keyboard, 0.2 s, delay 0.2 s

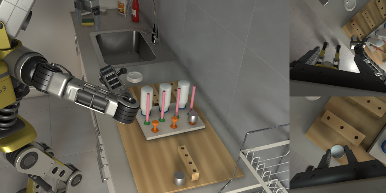R -104 896 1222, 18 91 37, 90 0 -44, 43. L -238 553 1311, 0 100 0, 77 0 -64, 110. Base. Camera 949, 1 58 81, 100 -2 0

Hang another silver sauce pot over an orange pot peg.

R> r45 x4
